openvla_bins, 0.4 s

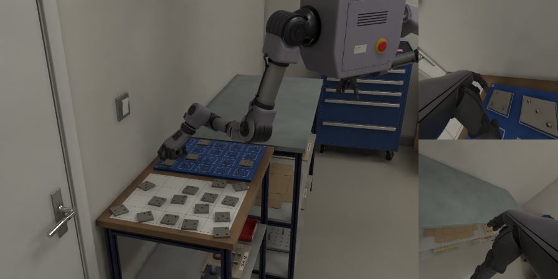R 647 -210 1994, 2 92 40, -47 -34 82, 96, tips 15 -12 123, 26 105 124, 5 106 125, -16 106 122, -40 102 103. L -149 80 1756, -3 85 53, 88 -23 42, 37, tips 15 -10 115, 24 -82 116, 5 -43 74, -11 -40 66, -27 -38 60. Base. Camera 809, -2 -92 -40

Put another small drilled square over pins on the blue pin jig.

128 128 128 128 128 128 255 128 128 128 128 128 128 128 128 128 128 128 128 128 128 128 93 152 73 128 83 110 101 128 128 128 128 128 128 128 128 128 128 128 128 128 128 128 128 128 128
